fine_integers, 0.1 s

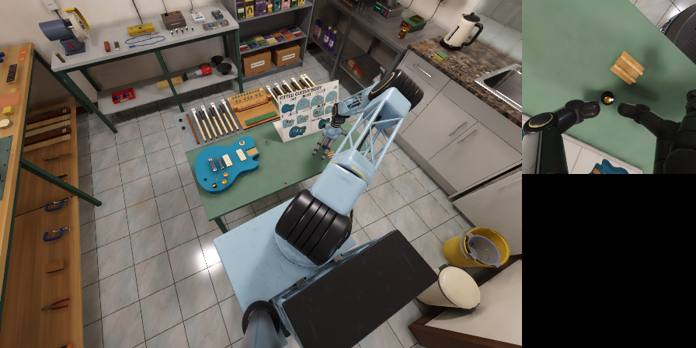R 524 -595 38, -2 4 -100, -47 88 5, 27, tips 0 -26 158, 30 124 157, 0 24 160, -30 125 157. Camera -2 171 1110, 43 -23 -87, -48 -88 0
52391,-59536,3782,7535,-30378,-691,2685,0,-2621,15758,3034,12443,15674,0,2394,16012,-3034,12483,15653

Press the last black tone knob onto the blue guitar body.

52464,-59489,2625,7520,-30397,-484,2720,0,-2594,15735,3034,12459,15707,0,2335,16006,-3034,12565,15637
